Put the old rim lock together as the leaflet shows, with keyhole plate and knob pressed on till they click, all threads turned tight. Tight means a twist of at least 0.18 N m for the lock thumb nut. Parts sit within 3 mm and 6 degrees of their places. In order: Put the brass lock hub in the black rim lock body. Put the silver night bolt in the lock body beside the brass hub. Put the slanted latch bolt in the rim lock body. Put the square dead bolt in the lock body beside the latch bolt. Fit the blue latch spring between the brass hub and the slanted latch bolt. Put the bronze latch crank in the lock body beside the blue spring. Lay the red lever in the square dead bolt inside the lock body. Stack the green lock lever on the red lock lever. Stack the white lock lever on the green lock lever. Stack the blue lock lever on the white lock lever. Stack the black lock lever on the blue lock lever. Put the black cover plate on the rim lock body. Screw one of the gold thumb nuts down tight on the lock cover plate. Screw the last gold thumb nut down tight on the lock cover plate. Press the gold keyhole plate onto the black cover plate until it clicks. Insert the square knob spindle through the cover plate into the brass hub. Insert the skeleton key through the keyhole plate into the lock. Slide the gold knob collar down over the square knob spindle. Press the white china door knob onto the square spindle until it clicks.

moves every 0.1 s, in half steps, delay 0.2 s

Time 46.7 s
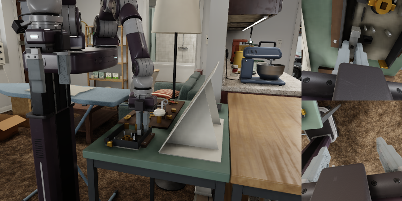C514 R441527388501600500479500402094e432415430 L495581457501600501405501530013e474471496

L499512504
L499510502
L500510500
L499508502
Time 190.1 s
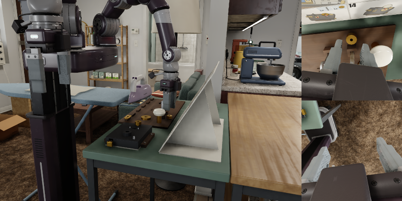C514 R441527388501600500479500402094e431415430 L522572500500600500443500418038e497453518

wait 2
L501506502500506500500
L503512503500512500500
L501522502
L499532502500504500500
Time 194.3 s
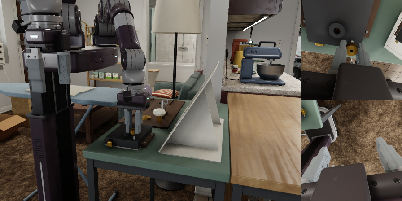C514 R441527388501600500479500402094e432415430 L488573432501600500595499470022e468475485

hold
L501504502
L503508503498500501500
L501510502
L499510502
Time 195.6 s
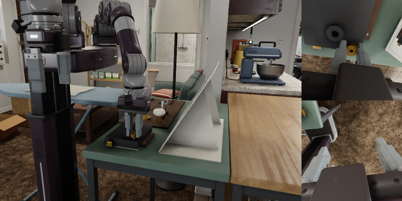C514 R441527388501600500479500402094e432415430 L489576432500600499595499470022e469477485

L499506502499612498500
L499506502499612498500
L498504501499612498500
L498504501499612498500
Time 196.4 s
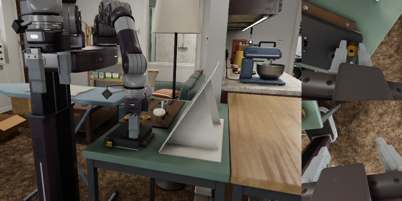C514 R441527388501600500479500402094e432415430 L489576432500600499481499402022e469477485

L499504504501612498500
L498504506499612498500
L498504506499612498500
L498504506501612498500
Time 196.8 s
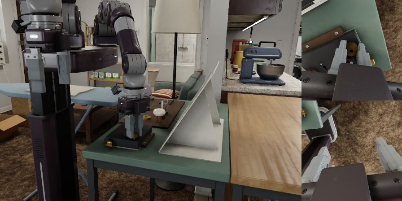C514 R441527388501600500479500402094e431415430 L489576432500600499415500447022e469478485

L500504506501612498500
L500504506501612498500
L500504506501610496500
L501504504499610496500
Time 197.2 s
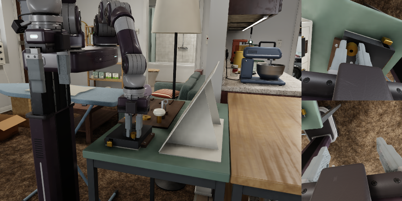C514 R441527388501600500479500402094e432415430 L488576432500600498404500527022e469477485

L501506504499612498500
L501506504499612498500
L503506505499612498500
L503506505499612498500
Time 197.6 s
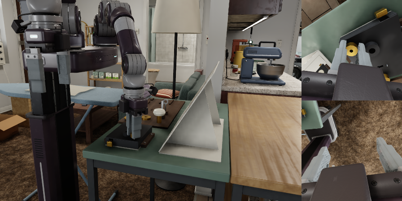C514 R441527388501600500479500402094e431415430 L488576432500600499454501589022e469478485

L503506503497612497500
L501504502497612497500
L501504502499612498500
L501504502499588498500
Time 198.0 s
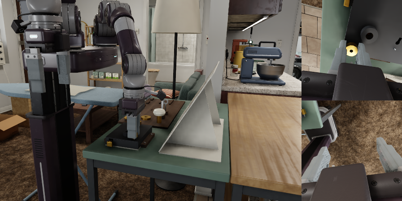C514 R441527388501600500479500402094e431415430 L488576432500600499534501594022e469478485

L501504502499544498500
hold
hold
L499502502500500500500
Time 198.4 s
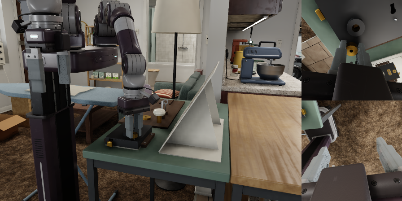C514 R441527388501600500479500402094e432415430 L488576432500600499581500558022e469478485

hold
hold
hold
L499500502
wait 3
L499502502500492500511
L499502502498456499500
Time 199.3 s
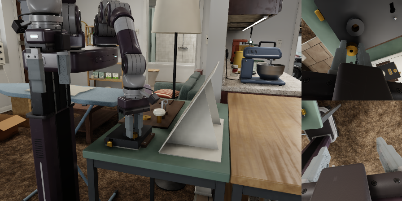C514 R441527388501600500479500402094e432415430 L488576432500600499582500558022e469478485

L501504502500416500500
L501504502500396500500
L499502502499394502500
L498502501499394502500
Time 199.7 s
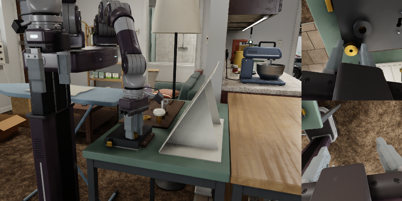C514 R441527388501600500479500402094e432415430 L489576432501600499552500586033e469478485

L499502504502394501500
L499502504502394501500
L493500502499392502500
L491500502499392502500
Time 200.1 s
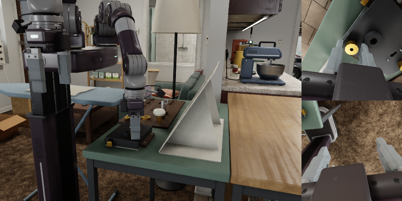C514 R441527388501600500479500402094e432415430 L490576432501600499476501597033e469478485

L494500500500394500500
L498502501502394501500
L497502503501394502500
L494502505499392502500
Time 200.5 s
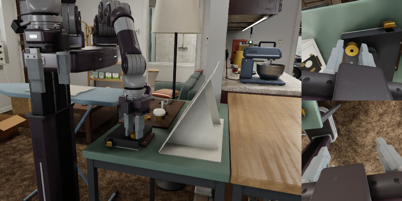C514 R441527388501600500479500402094e431415430 L489576432501600499415502552032e469478485

L493502502499392502500
L496500501499392502500
L499500502499392502500
L501502502500394500500
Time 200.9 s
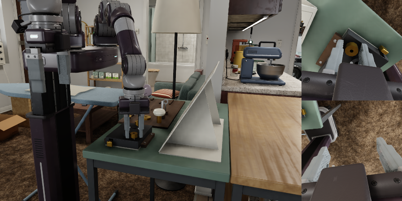C514 R441527388501600500479500402094e431415430 L488576432500600499403500476033e469478485

L501502502500394500500
L499502502499394502500
L499500504499394502500
L499500504499394502500
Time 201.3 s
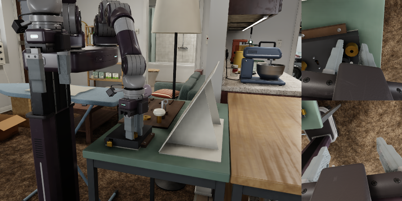C514 R441527388501600500479500402094e431415430 L489577432501600499457499410033e469478485

L499500502499394502500
L499502502499394502500
L493502502501392502500
L491502502502392501500
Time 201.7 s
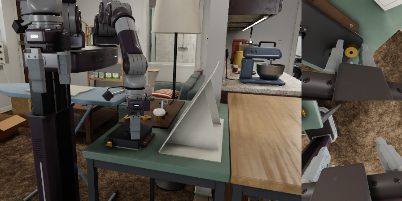C514 R441527388501600500479500402094e432415430 L490576432500600499524499403033e469478485

L494500500500394500500
L499500502500394500500
L499502504499400502500
L493502502500436500500
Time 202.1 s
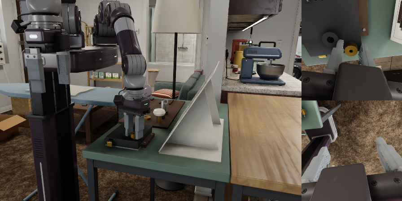C514 R441527388501600500479500402094e431415430 L489576432501600499585499448032e469478485

L491502502500476500500
hold
hold
hold
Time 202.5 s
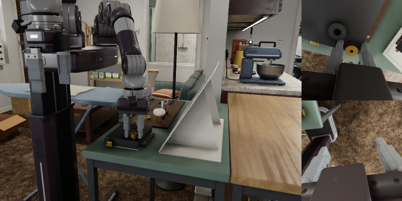C514 R441527388501600500479500402094e431415430 L488577432501600499599499484033e469478485

hold
hold
L501502504
hold
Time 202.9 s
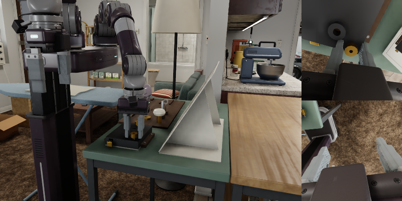C514 R441527388501600500479500402094e431415430 L489577432500600499599499484033e469478485

L499500502
hold
hold
L499502502500544500467
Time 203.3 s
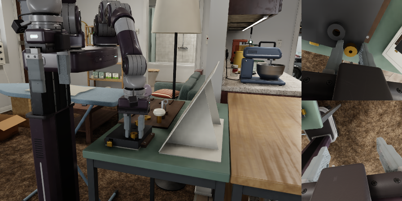C514 R441527388501600500479500402094e432415430 L489577432500600499599499484033e469478485

L499502502498588499500
L499502504499606498500
L503502511501602498500
L504500509500578500500
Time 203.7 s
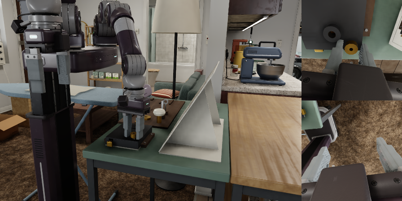C514 R440527388501600500479500402094e431415430 L488576431500600498584499446033e469478485

L501500504500552500500
L499502502501538498500
L501502502501534498500
L501502504500536500500
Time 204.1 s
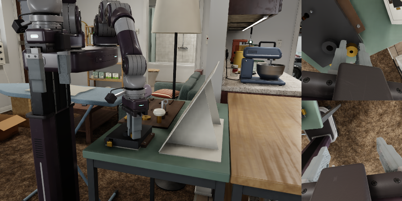C514 R441527388501600500479500402094e432415430 L489577432500600499546499411022e469478485

L501502504500540500500
L501502504501564498500
L501502504499590498500
L501500504499604498500
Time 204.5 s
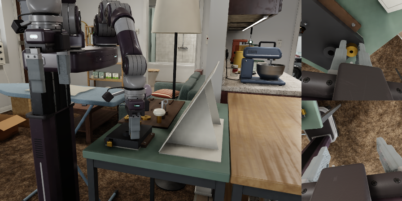C514 R441527388501600500479500402094e432415430 L489577432500600499518499402022e469478485

L501500504499608498500
L501500504499608498500
L501500504499608498500
L501500504499606498500
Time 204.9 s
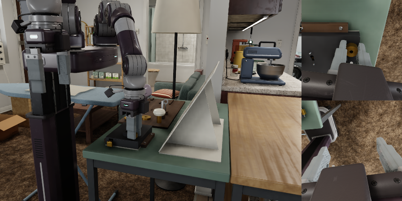C514 R441527388501600500479500402094e432415430 L489577432500600499445499416022e469478485

L501500504499606498500
L500500506499608498500
L500500506499608498500
L502500507501608498500
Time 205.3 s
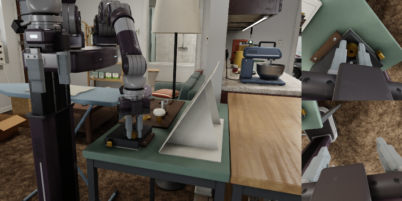C514 R441527388501600500479500402094e431415430 L489577432500600499402500479022e469478485

L502500507501608498500
L503500505501608498500
L503500505499606496500
L503500505499606496500
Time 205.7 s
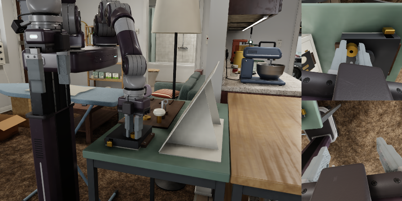C514 R441527388501600500479500402094e431415430 L488577432500600499417500556022e469478485

L503500505499608498500
L503500505499608498500
L503500505499608498500
L503500503497608497500
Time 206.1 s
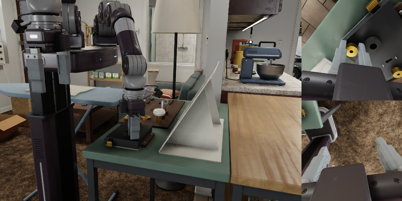C514 R441527388501600500479500402094e431415430 L488577432499600499481501598022e469478485

L503500503497606497500
L503500503497606497500
L503500503497600497500
L503500503499564498500
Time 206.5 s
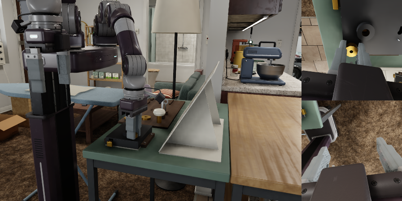C514 R441527388501600500479500402094e432415430 L488577432500600500556500583022e469479485

L503500503498524499500
L503500503498504499500
hold
L499502502500500500500
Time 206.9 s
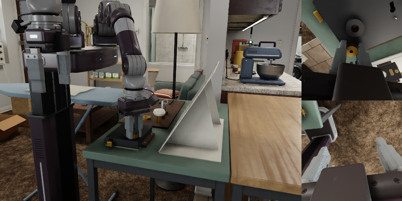C514 R441527388501600500479500402094e432415430 L488577432500600499583500556022e469479485

hold
hold
hold
hold
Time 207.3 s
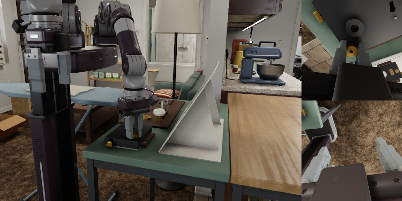C514 R441527388501600500479500402094e432415430 L488577432500600499583500556022e469479485

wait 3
L499502502500498500511
L501502502498484499500
L503502503498464499500
L501500502500432500500
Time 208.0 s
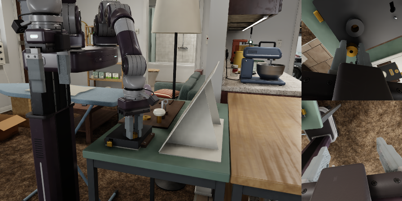C514 R441527388501600500479500402094e432415430 L488577432500600500582500557033e469479485

L499500502500404500500
L498500501500392500500
L498502501499388502500
L499502502499388502500
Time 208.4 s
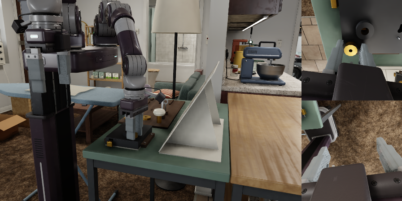C514 R441527388501600500479500402094e432415430 L489577432501600499540501592033e469478485

L499502504502388501500
L497500503501388502500
L491500502499388502500
L493500502500388500500
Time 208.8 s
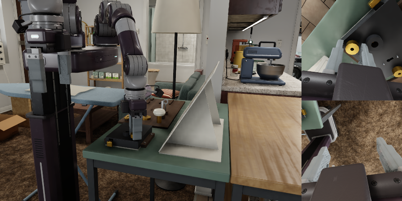C514 R441527388501600500479500402094e432415430 L490577432501600499460501591033e469478485

L497500503502388501500
L499502502501388502500
L493502502499388502500
L492502500498386501500
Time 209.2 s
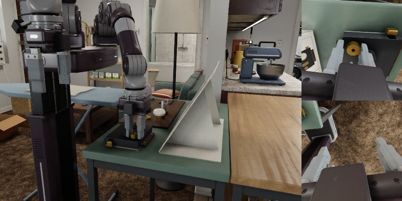C514 R441527388501600500479500402094e431415430 L490577432501600499406501533032e469478485

L494502498499386502500
L499500502499388502500
L501500502499388502500
L501502504499388502500
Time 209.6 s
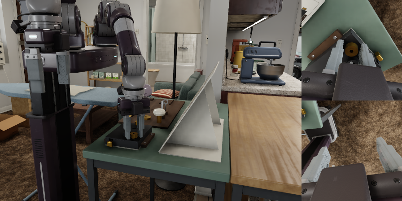C514 R440527388501600500479500402094e431415430 L488577432501600499412500453033e469478485

L499502504499388502500
L499500502499388502500
L499500502499388502500
L499502502501388502500
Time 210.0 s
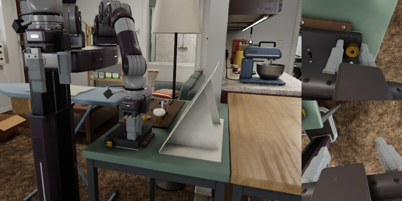C514 R441527388501600500479500402094e432415430 L489577433501600499475499403033e469478485

L499502502502388501500
L495502503500388500500
L493500502500388500500
L498500501499388502500
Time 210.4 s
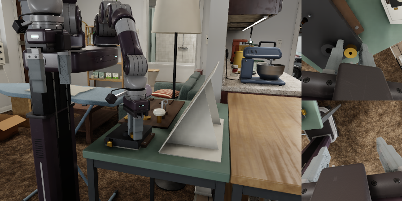C514 R441527388501600500479500402094e432415430 L489577432500600500554499416033e469479485

L499502502499396502500
L497502503500434500500
hold
L496500501
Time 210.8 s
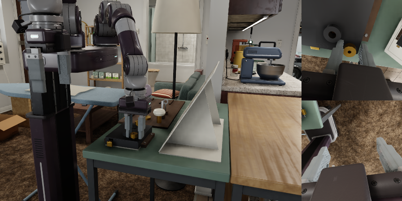C514 R441527388501600500479500402094e432415430 L489577433500600499597500477033e469478485

hold
hold
hold
L499502502500544500467
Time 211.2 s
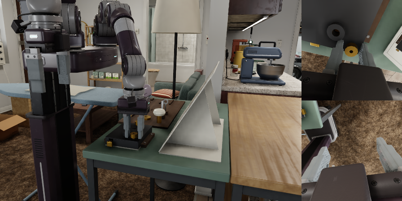C514 R441527388501600500479500402094e431415430 L489577432501600499598499481033e469478485

L499500502498586499500
L501502504501606498500
L501500504499608498500
L501500504498608499500
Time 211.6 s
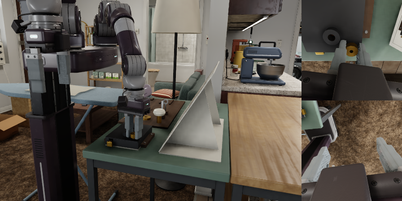C514 R441527388501600500479500402094e431415430 L489577432500600499583499444023e469478485

L501500504500608500500
L501500504501608498500
L501500504499608498500
L501500504499608498500
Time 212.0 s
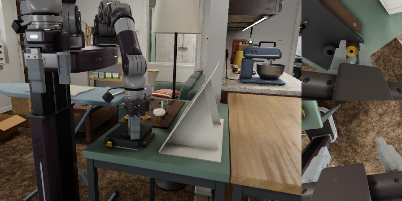C514 R441527388501600500479500402094e431415430 L489577432500600499518499402023e469478485

L501500504501608498500
L501500504501608498500
L501500504501608498500
L501500504499606498500
